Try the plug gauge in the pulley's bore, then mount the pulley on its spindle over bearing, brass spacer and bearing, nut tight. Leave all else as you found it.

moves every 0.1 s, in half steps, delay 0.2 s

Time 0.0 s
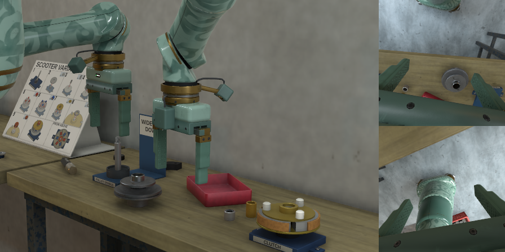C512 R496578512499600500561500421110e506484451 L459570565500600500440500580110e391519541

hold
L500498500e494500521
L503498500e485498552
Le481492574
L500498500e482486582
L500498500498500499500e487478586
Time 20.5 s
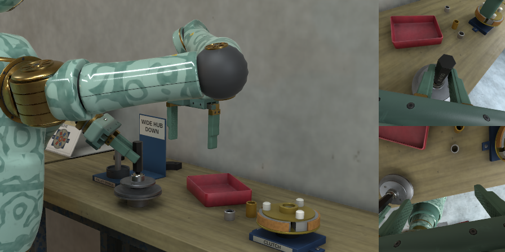C512 R502578575499600499571500430110e513530504 L472595601579561489486499401024e383601646

hold
hold
L498490499
L498480499
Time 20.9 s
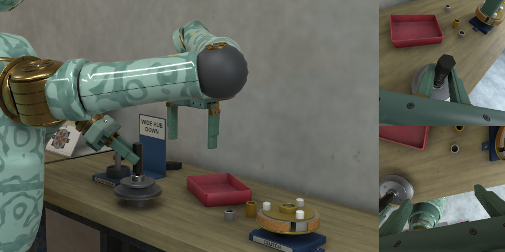C512 R502578575499600499571500430110e513530504 L472595601578561488486499401024e382600646

L498464499
L500452497
L501442498500498503500
L504438498500496507500
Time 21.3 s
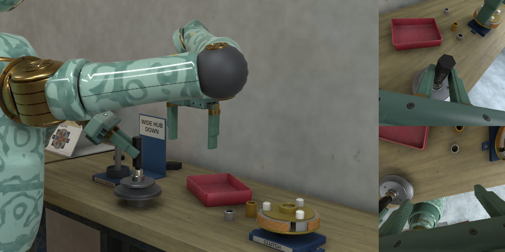C512 R502578575499600499571500430110e513530504 L472589601578561488486499401024e387597647

L513432500501488518500
L518428506502480530500
L513440523501470541500
L501458544499462547500
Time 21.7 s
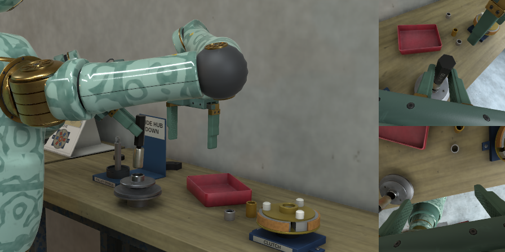C512 R502578575499600499571500430110e513530504 L474577601572569493492499400024e397588648

L484484571495458549500
L468508594491456548500
L458522607487454546500e461434554
L450526611484452543500e455452549
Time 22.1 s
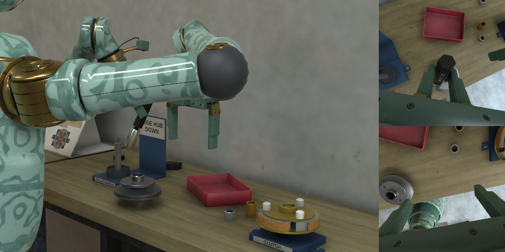C512 R502578575499600499571500430110e513530504 L473571613543590509522499402024e409558655

L443530613481450541500e444466550
L437530615478450539500e438476548
L428532616473448535500
L423534617471446531500
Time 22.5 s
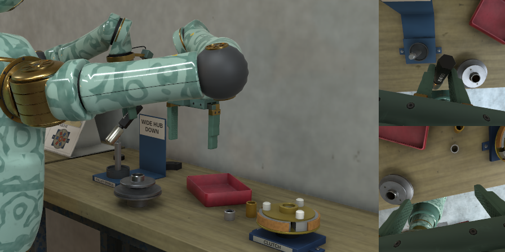C512 R502578575499600500571500430110e513530504 L462577638509599506556500417024e399547666

L414534615469444527500
L408534613470442522500
L403536607468440518500
L400542597466438514500
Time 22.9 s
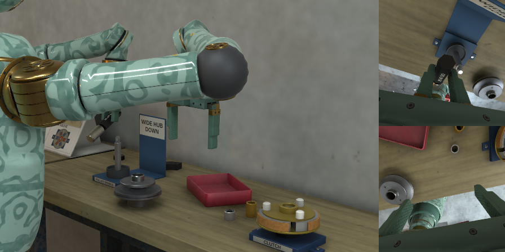C512 R502578575499600500571500430110e513530504 L444584663490598482585500447024e382546676

L407558575467436510500
L420576552468436506500
L433596524472436501500
L445606506474438498500
